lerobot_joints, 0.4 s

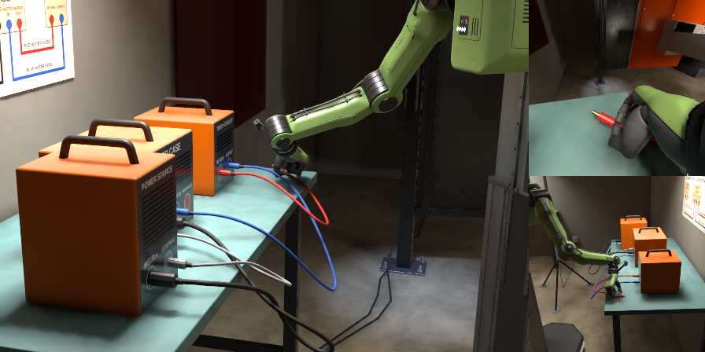R joints 0 39 67 -96 160, 277 -600 10, 11 -45 -89, -95 -31 4, 0, tips 18 35 106, 19 55 108, 7 43 65, -10 41 57. Torso joints 861. Base. Camera 1111 1320 588, -36 -89 -27, -93 37 1
{"j1.pos": 0.2, "j2.pos": 38.6, "j3.pos": 67.1, "j4.pos": -96.2, "j5.pos": 160.4, "grip.pos": 0, "thumb_x.pos": 18.4, "thumb_y.pos": 34.9, "thumb_z.pos": 106.3, "index_x.pos": 19.3, "index_y.pos": 54.6, "index_z.pos": 108.1, "middle_x.pos": 6.6, "middle_y.pos": 43.4, "middle_z.pos": 65.3, "ring_x.pos": -9.8, "ring_y.pos": 41.3, "ring_z.pos": 57.1, "t1.pos": 861.2, "forward.pos": 0.0, "left.pos": 0.0, "turn_left.pos": 0.0}

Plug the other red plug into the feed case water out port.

{"j1.pos": -5.3, "j2.pos": 40.6, "j3.pos": 84.7, "j4.pos": -105.1, "j5.pos": 156.6, "grip.pos": 0, "thumb_x.pos": 18.3, "thumb_y.pos": 42.9, "thumb_z.pos": 102.4, "index_x.pos": 20.3, "index_y.pos": 46.1, "index_z.pos": 103.6, "middle_x.pos": 6.6, "middle_y.pos": 44.4, "middle_z.pos": 63.0, "ring_x.pos": -9.8, "ring_y.pos": 43.7, "ring_z.pos": 55.4, "t1.pos": 861.2, "forward.pos": 0.0, "left.pos": 0.0, "turn_left.pos": 0.0}
